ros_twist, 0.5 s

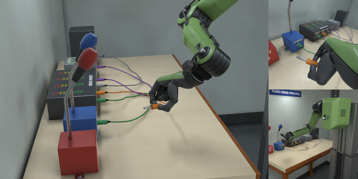R 268 -507 914, 27 -37 -89, -72 -69 8, 2, tips 18 34 106, 18 57 108, 7 45 62, -10 43 56. Base. Camera 1193 -378 1361, -91 -19 -38, -19 98 -3

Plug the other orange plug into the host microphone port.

twist: {linear: {x: 0.003, y: 0.001, z: 0.001}, angular: {x: 0.00, y: 0.00, z: 0.01}}
gripper: {position: 0.000}
thumb: {thumb_x: 0.000, thumb_y: 0.000, thumb_z: 0.000}
index: {index_x: 0.000, index_y: 0.000, index_z: 0.000}
middle: {middle_x: 0.000, middle_y: 0.000, middle_z: 0.000}
ring: {ring_x: 0.000, ring_y: 0.000, ring_z: 0.000}
cmd_vel: {linear: {x: 0.104, y: -0.004}, angular: {z: -0.152}}
